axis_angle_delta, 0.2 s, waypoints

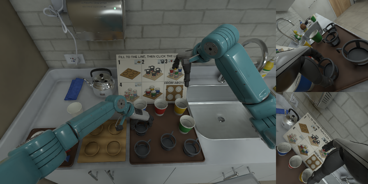R 491 -284 310, 0 0 -100, 100 0 0, 96, tips 15 -12 123, 21 106 124, 4 106 125. L 428 -104 56, 0 0 -100, 0 100 0, 69, tips 16 -4 125, 24 -87 125, 6 -88 126. Base. Head -12 47. Camera 97 -17 676, 67 -14 -73, -21 -98 0

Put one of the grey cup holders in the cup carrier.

right position: 0.0 0.0 0.0
left position: 0.0 0.0 0.0; gripper: 5.5; thumb: 0.0 -0.1 0.0; index: 0.0 0.1 0.0; middle: 0.0 0.1 -0.1
base: 0.0 0.0 0.0
head: 0.0 -0.1
